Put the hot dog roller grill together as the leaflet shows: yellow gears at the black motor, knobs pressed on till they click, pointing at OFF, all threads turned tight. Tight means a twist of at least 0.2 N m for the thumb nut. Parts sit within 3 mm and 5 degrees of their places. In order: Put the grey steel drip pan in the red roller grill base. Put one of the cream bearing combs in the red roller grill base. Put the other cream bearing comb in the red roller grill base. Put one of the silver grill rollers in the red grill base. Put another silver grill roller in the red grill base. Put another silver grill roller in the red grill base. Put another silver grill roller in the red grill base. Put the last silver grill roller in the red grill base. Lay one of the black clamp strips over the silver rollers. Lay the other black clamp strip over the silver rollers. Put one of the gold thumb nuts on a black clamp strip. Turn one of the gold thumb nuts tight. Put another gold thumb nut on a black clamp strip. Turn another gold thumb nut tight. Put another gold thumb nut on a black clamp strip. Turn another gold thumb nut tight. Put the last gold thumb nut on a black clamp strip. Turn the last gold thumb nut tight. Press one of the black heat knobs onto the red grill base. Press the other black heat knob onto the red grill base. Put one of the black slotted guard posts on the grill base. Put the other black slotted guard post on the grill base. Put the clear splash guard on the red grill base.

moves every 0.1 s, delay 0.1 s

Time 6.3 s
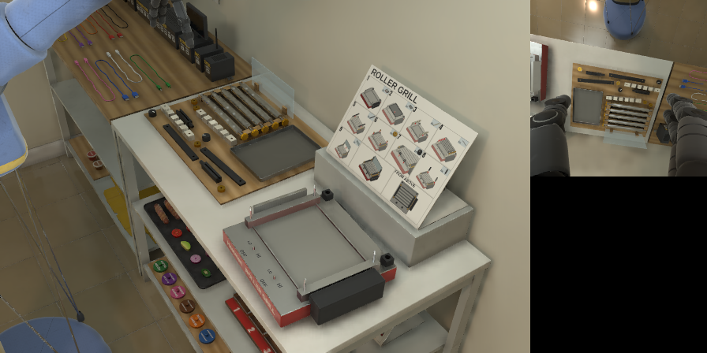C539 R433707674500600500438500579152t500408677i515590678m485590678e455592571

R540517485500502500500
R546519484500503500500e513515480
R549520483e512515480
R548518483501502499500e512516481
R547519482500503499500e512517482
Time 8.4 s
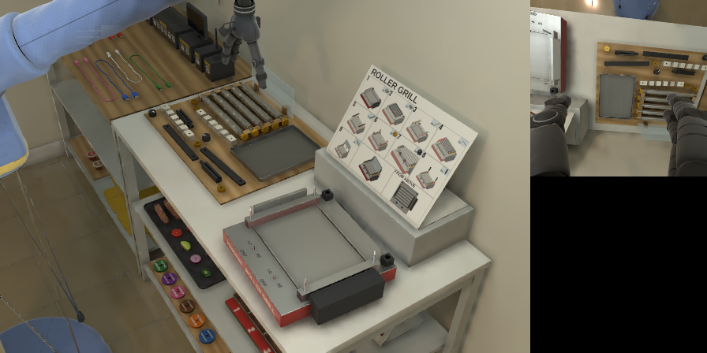C539 R484728656500600500445500583152t500408677i515590678m485590678e466608554

hold
hold
hold
hold
hold
hold
R497498500
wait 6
Rt500498499i500502499m500502499
Rt500491495i500509495m500509495
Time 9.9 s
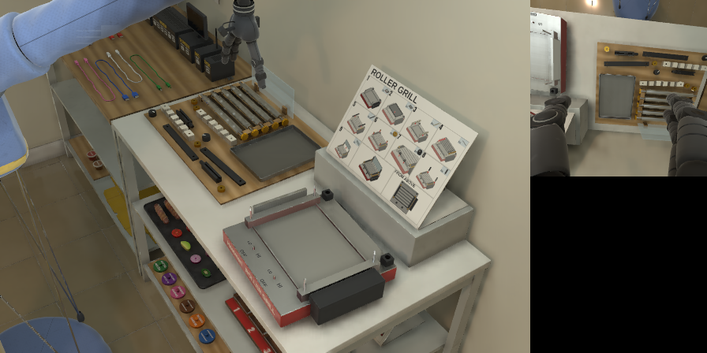C539 R484728656500600500445500583152t500408677i515591678m485591678e466608554

Rt500481488i500519489m500519489
Rt500476483i500524485m500524485
Rt500481484i500520486m500520486
hold
hold
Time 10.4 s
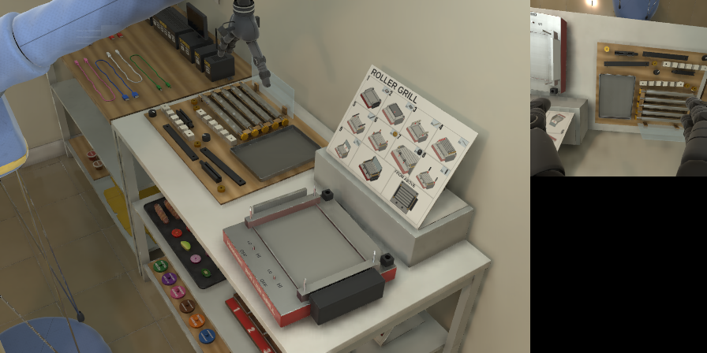C539 R484728656500600500445500583152t500382658i515616662m485616662e466608554

Rt500499499
hold
R499508501
R502525502
R505542503500501500500e509525511
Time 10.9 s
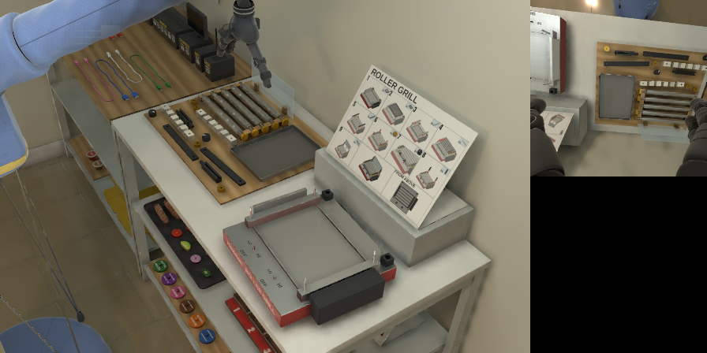C539 R484733656500600500444500583152t500381657i515618661m485618661e468611555

R506553504e510530513
R506557505e511535513
R506558504501500499500e511539512
R506557503e509538512
R505558503e508539513
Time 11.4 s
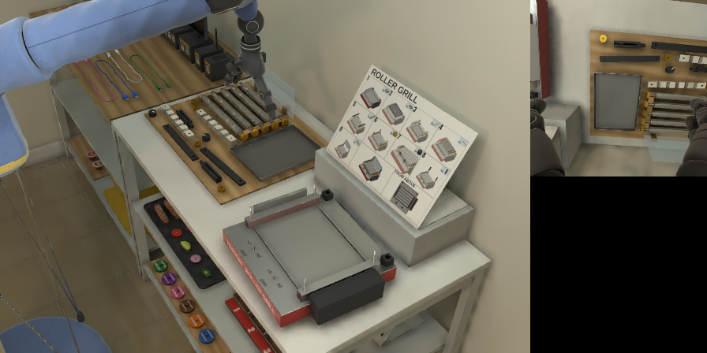C539 R489764659499600499445500584152t500381657i515618661m485618661e472628563

R506558503e507541515
R507559504e505540517
R506557504e506549510
R506552503501501499500e506553504
R505544502e503542506
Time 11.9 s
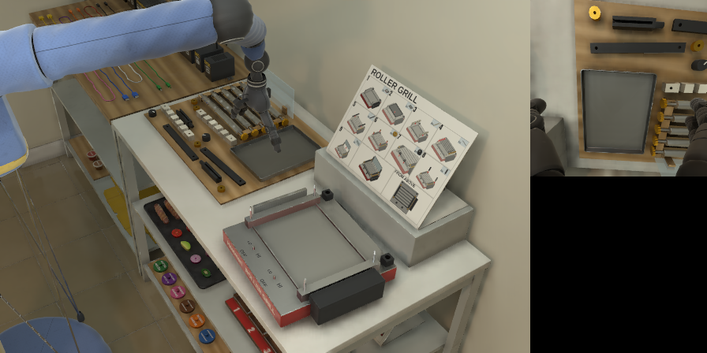C539 R493795661499600499446500584152t500381657i515618661m485618661e475651570

R503532502e501527506
R500518502e500517505
R499506500e500510502
Re500504501
hold
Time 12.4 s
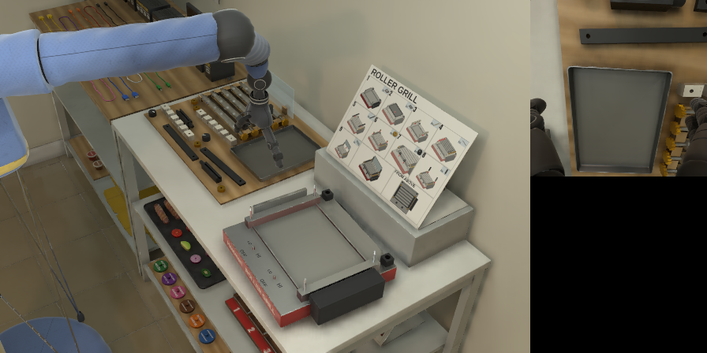C539 R494805661500600500446500584152t500381657i515618661m485618661e475658572

hold
hold
hold
R499499501
hold
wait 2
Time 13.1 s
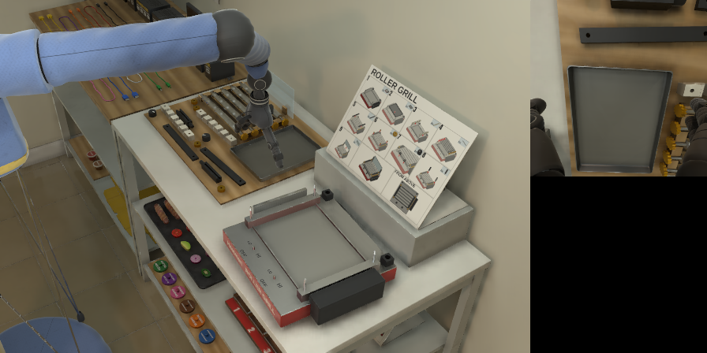C539 R494805661500600500446500584152t500381657i515618661m485618661e475658572

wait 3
R513502508
R527505517e496520521
R533509521e494528526
R531512519
R522513513
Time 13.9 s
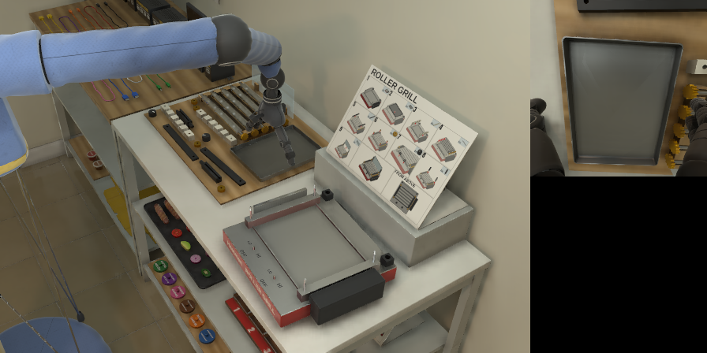C539 R508809669499600500446500584152t500381657i515618661m485618661e473667582

R511513506
R503514501
R499514500
R498508500
hold
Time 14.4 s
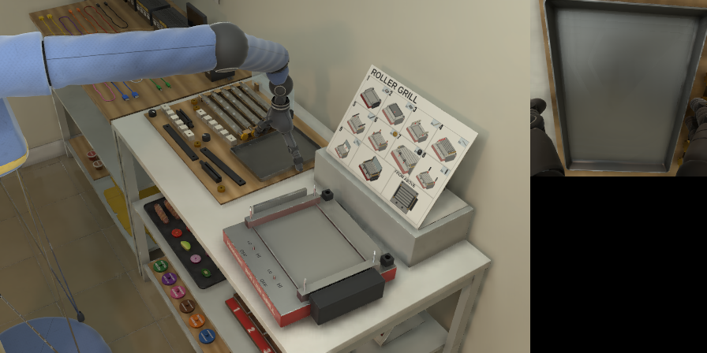C539 R511817671500600500446500584152t500381657i515618661m485618661e471673586

hold
hold
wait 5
Rt500509508i500491506m500491506
Rt500512511i500487509m500487509
Rt500512510i500488508
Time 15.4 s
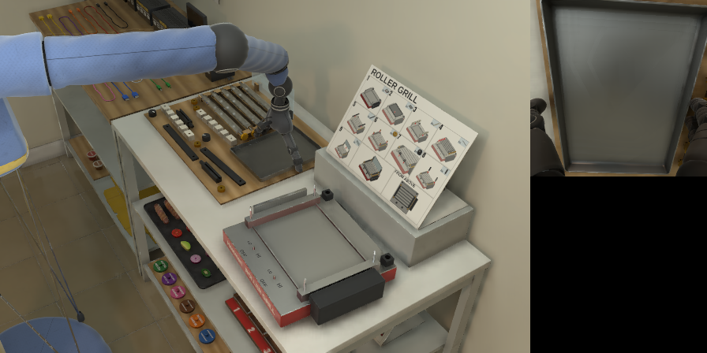C539 R511817671500600500446500584152t500385660i515615663m485615662e471673586

Rt500513509i500504497m500504497
Rt500507504i500500499m500500499
R499500499t500513507i500492503m500492503
Rt500518508i500482509m500482509
Rt500520509i500481509m500481509
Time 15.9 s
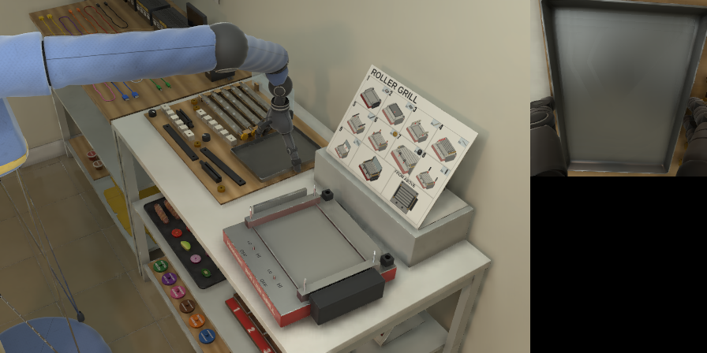C539 R511816671500600500446501584152t500393666i515612664m485612664e471673586

R498489500m500482509
R498471500i500483509
R498452495500499500500e505471489
R495439485500497500500t500519510e507461477
R492438472500494500500e508459465
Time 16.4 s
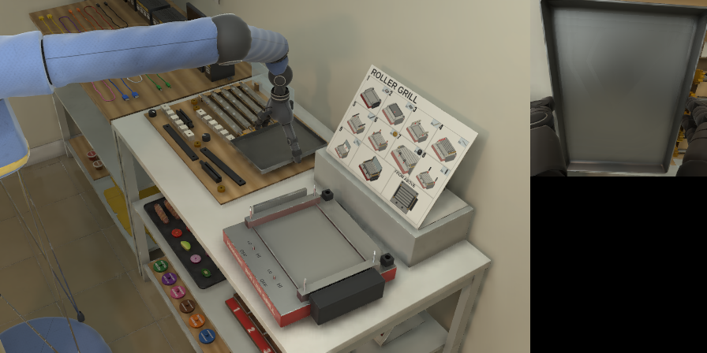C539 R510800668501600500444500583152t500392666i515611664m485611664e474661578

R491443461500490500500e507460459
R489455451499488501500e506468451
R490459446499487501500e504471447
R490464444499486501500t500519509m500483509e501473446
R490467442499484501500e498476445
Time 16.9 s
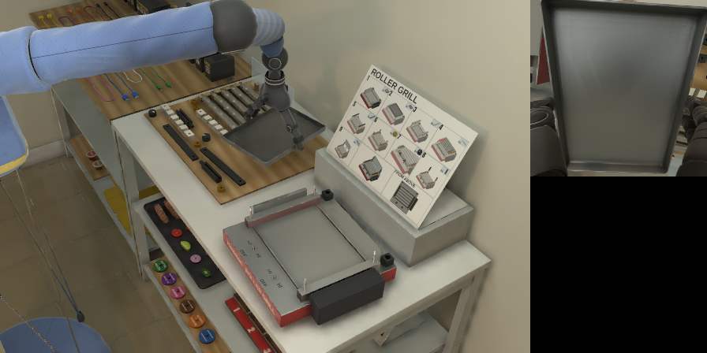C539 R506777642501600500427501568152t500392666i515610665m485610664e477641548

R492470439499483501500e496480443
R494472438499483501500e493482442
R496475437499482501500t500518509i500483509m500483509e491486443
R499478436499481501500e489490444
R503481435499479501500e487493445
